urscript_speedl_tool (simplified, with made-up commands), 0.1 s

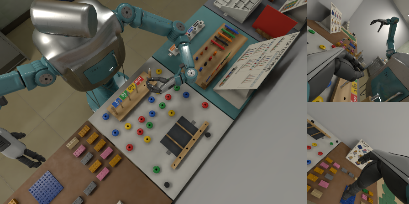R -415 665 46, 0 100 0, 68 0 -73, 96, tips 15 -12 123, 21 106 124, 4 106 125. L -16 901 401, -93 10 36, 35 -6 93, 3, tips 15 -37 124, 22 -55 125, 4 -56 125. Base. Camera 1882, 1 95 31, 100 -1 0

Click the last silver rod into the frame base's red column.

right: speedl(in_tool([0.000, 0.000, 0.000, 0.00, 0.00, 0.00]), a=5)
right: rq_move(0)
right: set_thumb([0.000, 0.000, 0.000])
right: set_index([0.000, 0.000, 0.000])
right: set_middle([0.000, 0.000, 0.000])
left: speedl(in_tool([-0.037, 0.054, 0.088, -0.19, 0.27, 0.12]), a=5)
left: rq_move(255)
left: set_thumb([0.000, 0.000, 0.000])
left: set_index([0.000, 0.000, 0.000])
left: set_middle([-0.002, 0.013, -0.003])
set_base([0.000, 0.000, 0.00])
